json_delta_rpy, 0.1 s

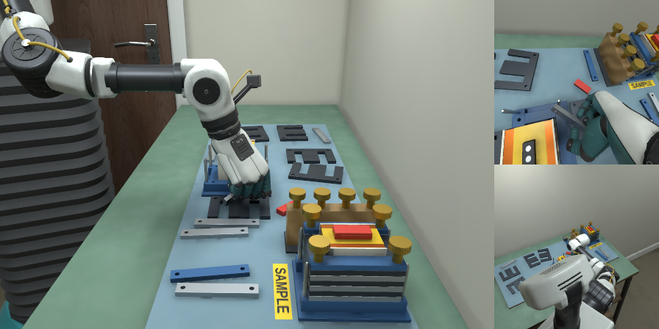R 422 -588 35, 0 46 -89, 50 -77 -40, 11, tips 18 29 106, 17 65 108, 7 43 74, -10 41 66, -22 39 60. Base. Camera 216 -1242 398, 28 87 -41, 95 -32 -1

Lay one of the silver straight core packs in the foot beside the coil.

{"arm": {"grip": 0.07, "thumb": {"thumb_x": 0.1, "thumb_y": 5.1, "thumb_z": 0.4}, "index": {"index_x": 0.5, "index_y": -4.6, "index_z": 0.7}}}
